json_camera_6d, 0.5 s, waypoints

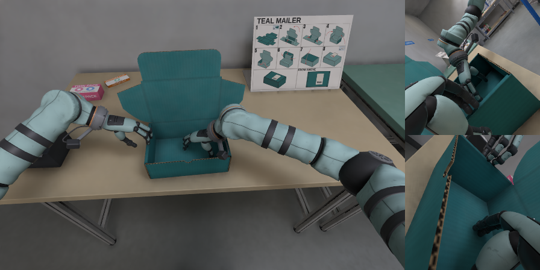R -13 57 634, -2 65 76, -91 -32 26, 81, tips 12 -6 103, 18 89 104, 3 90 105. L -184 23 564, 28 60 75, -95 27 14, 30, tips 13 -18 105, 17 -61 105, 3 -61 103. Base. Head 0 42. Camera 527, 0 -66 -75
{"right": {"position": [-0.013, 0.057, 0.634], "rotation": [-0.413, 0.687, -0.598, -0.910, -0.324, 0.257], "gripper": 0.081, "thumb": [0.012, -0.006, 0.103], "index": [0.018, 0.089, 0.104], "middle": [0.003, 0.090, 0.105]}, "left": {"position": [-0.184, 0.023, 0.564], "rotation": [0.117, 0.752, -0.648, -0.953, 0.268, 0.138], "gripper": 0.030, "thumb": [0.013, -0.018, 0.105], "index": [0.017, -0.061, 0.105], "middle": [0.003, -0.061, 0.103]}, "base": [0.000, 0.000, 0.000], "head": [-0.001, 0.734]}

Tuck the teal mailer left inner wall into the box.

{"right": {"position": [-0.012, 0.063, 0.640], "rotation": [-0.412, 0.682, -0.604, -0.911, -0.306, 0.276], "gripper": 0.068, "thumb": [0.013, -0.006, 0.103], "index": [0.018, 0.089, 0.104], "middle": [0.004, 0.078, 0.107]}, "left": {"position": [-0.185, 0.031, 0.574], "rotation": [0.117, 0.744, -0.658, -0.960, 0.255, 0.117], "gripper": 0.030, "thumb": [0.013, -0.018, 0.105], "index": [0.018, -0.060, 0.105], "middle": [0.003, -0.060, 0.108]}, "base": [0.000, 0.000, -0.001], "head": [-0.002, 0.734]}
